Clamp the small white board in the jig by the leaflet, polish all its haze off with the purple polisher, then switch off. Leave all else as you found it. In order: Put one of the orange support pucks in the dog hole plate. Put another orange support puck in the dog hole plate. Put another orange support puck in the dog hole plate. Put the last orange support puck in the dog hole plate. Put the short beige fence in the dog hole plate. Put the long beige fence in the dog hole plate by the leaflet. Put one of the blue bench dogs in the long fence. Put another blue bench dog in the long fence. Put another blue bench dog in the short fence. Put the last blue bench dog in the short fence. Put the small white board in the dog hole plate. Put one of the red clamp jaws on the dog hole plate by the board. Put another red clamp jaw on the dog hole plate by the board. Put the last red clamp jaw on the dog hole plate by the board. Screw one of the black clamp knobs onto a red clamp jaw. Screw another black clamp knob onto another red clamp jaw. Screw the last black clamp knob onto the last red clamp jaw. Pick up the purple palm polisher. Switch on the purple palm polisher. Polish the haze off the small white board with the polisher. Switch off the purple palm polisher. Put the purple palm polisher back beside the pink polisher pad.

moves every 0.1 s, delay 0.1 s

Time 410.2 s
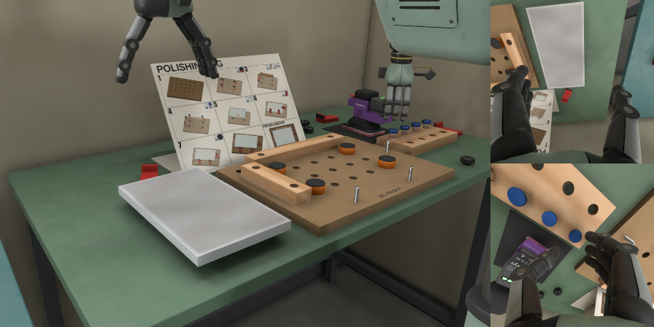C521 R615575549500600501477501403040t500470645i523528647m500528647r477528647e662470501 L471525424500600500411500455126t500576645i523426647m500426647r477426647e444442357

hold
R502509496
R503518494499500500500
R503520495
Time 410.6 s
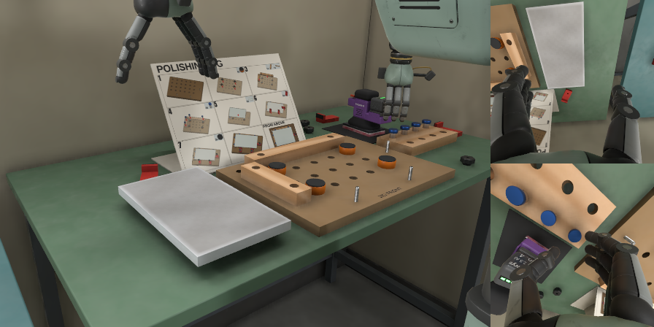C521 R615578548500600500477500403040t500470645i523528647m500528647r477528647e662472501 L471525424500600500411500455126t500576645i523426647m500426647r477426647e444442357

R501518498500501500500
R501515499
R501511499
R501506499
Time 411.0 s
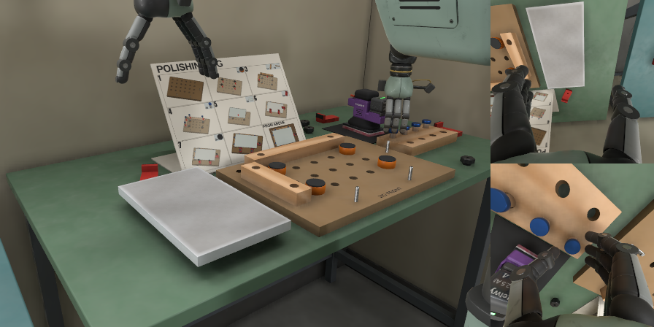C521 R616586547500600500477500403040t500470645i523528647m500528647r477528647e660475501 L471525424500600500411500455126t500576645i523426647m500426647r477426647e444442357

hold
hold
Rt500502500i500498500m500498500r500498500
Rt500505500i500494500m500494500r500495500
Rt500509500i500491500m500491500r500491500
